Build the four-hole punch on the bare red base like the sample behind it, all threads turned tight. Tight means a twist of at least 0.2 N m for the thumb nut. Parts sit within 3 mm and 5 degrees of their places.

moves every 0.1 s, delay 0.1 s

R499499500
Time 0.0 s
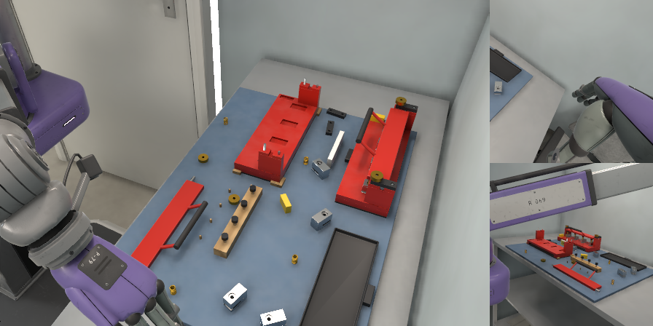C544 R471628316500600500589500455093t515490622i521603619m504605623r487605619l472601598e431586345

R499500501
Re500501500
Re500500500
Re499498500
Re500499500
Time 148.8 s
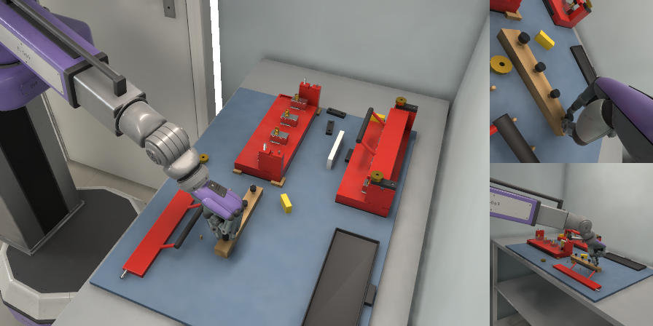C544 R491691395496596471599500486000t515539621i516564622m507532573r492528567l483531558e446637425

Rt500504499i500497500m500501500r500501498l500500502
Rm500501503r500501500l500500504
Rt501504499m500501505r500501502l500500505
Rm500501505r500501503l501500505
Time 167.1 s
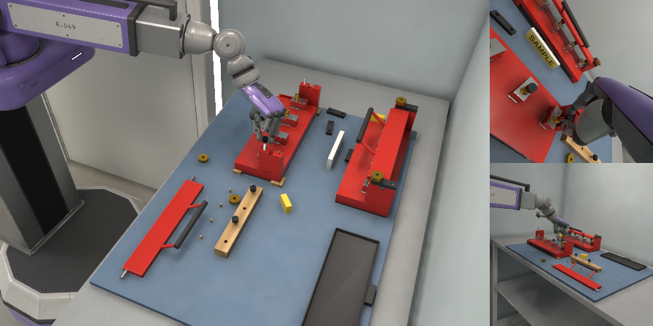C544 R513678456487595472592500460000t515538621i516563622m507533570r492529564l483531556e468626482

R499504499
hold
hold
R499498500
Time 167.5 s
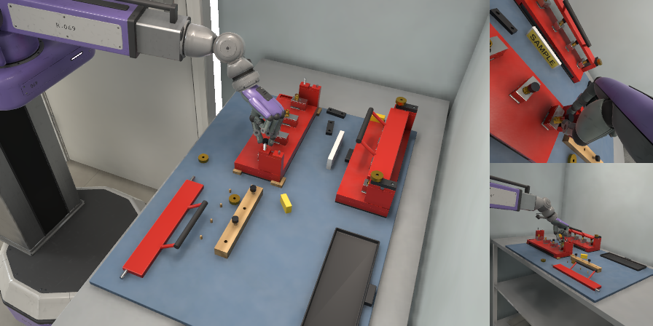C544 R513679456488595472591500460000t515538621i516563622m507533570r492529564l483531556e468627482

R499495500
R499494499
R499493499
hold
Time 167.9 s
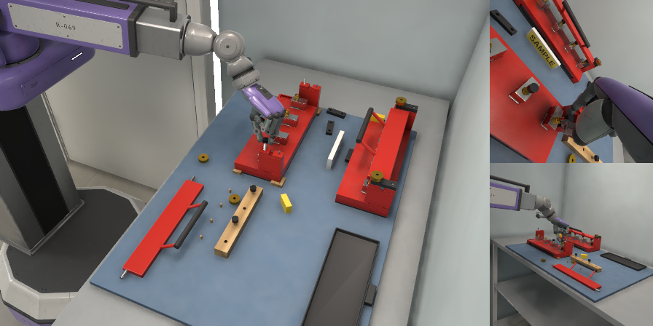C544 R513678456488595472592500460000t515538621i516563622m507533570r492529564l483531556e468626482

hold
hold
R499501499
R499503499
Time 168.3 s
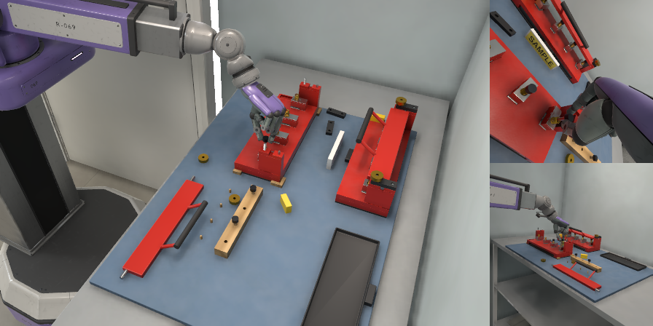C544 R513677456488595472592500460000t515538621i516563622m507533570r492529564l483531556e468626482

R499505499
R499505499501500499500
R499503499
hold
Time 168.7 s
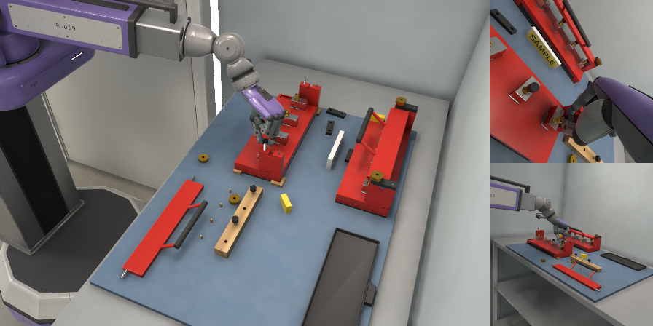C544 R514679456488596473592500460000t515538621i516563622m507533570r492529564l483531556e468627482

hold
hold
R498501500
R498503500
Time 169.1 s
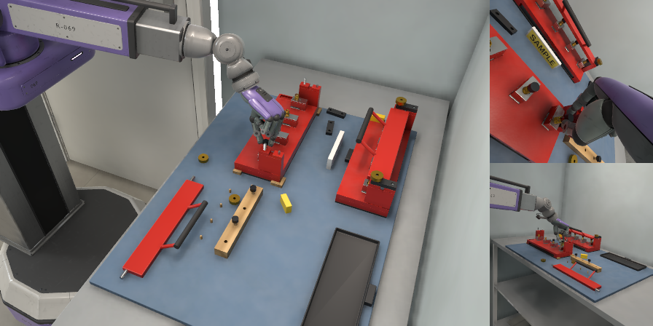C544 R513680456488596473592500460000t515538621i516563622m507533570r492529564l483531556e468628481

R499506500
R499507500500500501500
hold
hold
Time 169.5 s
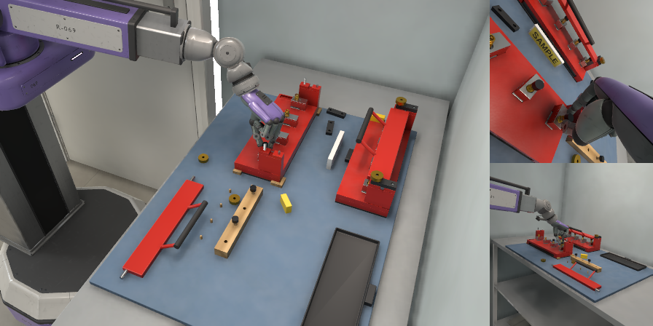C544 R513682456488595473592501460000t515538621i516563622m507533570r492529564l483531556e468629482

hold
Rt502506498i501494499r500500499
R499499500500499499500t500502500i500498500
Rt499500500i500501500r499500500
R499499499500500500500t499499500r499500500
